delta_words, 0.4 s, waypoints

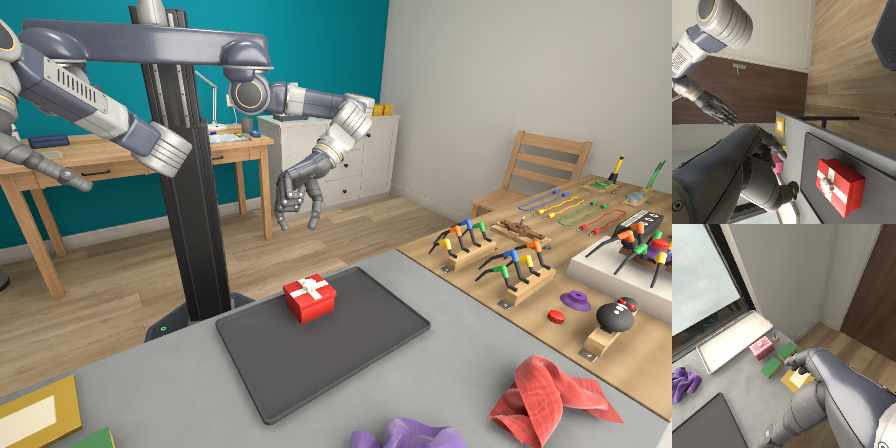R -354 179 356, 66 75 -3, -37 29 -88, 96, tips 15 -12 123, 21 106 124, 4 106 125, -13 107 122, -28 104 102. L -62 286 558, 8 77 -63, 99 0 12, 21, tips 15 -22 124, 15 -73 126, 7 -43 74, -10 -40 66, -21 -39 59. Base. Camera 451, 2 45 89, 100 -4 0

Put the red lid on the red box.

done
